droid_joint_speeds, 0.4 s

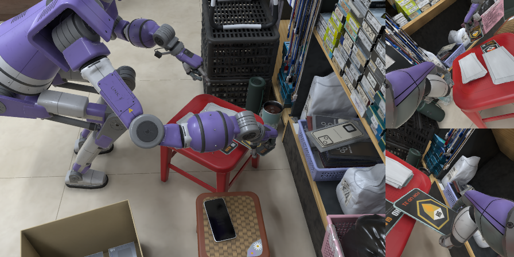R joints 83 35 -34 69 63 -52 -35, 705 -246 356, 8 -4 -100, 77 64 4, 36, tips 15 12 124, 15 82 125, 6 43 68, -10 42 60. L joints 37 32 -22 129 13 -58 17, 491 118 380, 16 -7 -98, -91 38 -18, 0, tips 32 -78 95, 29 -110 121, 5 -40 64, -10 -38 58. Torso joints 18. Camera 441 -1023 1265, 2 70 -71, 100 -4 -1

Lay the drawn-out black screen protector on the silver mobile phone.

[-0.44, 0.42, 0.23, 0.39, 0.03, 0.16, 0.28, 0.78, 0.000, 0.000, 0.000, 0.000, 0.000, 0.000, 0.000, 0.000, 0.000, 0.000, 0.000, 0.000, 0.00, 0.00, 0.00, 0.00, 0.00, 0.00, 0.00, 1.00, 0.000, 0.000, 0.000, 0.000, 0.000, 0.000, 0.000, 0.000, 0.000, 0.000, 0.000, 0.000, 0.000]
